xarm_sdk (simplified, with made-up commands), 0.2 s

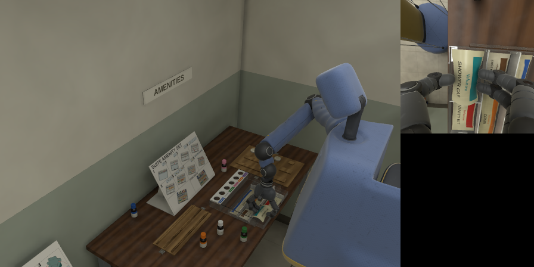R 415 -273 35, 0 7 -100, 100 0 0, 43, tips 0 -35 159, 15 30 160, -15 30 160. Base. Camera -95 1083 1365, 47 -72 -52, -84 -55 0
arm.set_servo_cartesian([415.3, -273.0, 35.4, 179.8, -4.3, 90.1])
arm.set_gripper_position(240)
arm.move_thumb(0.0, -35.4, 158.9)
arm.move_index(15.2, 30.2, 160.0)
arm.move_middle(-15.2, 30.1, 159.9)
base.move(0.0, 0.0, 0.0)

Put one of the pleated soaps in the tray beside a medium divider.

arm.set_servo_cartesian([415.2, -272.6, 47.1, 179.8, -4.3, 90.1])
arm.set_gripper_position(278)
arm.move_thumb(0.0, -38.4, 167.9)
arm.move_index(15.2, 36.2, 168.0)
arm.move_middle(-15.2, 36.1, 167.9)
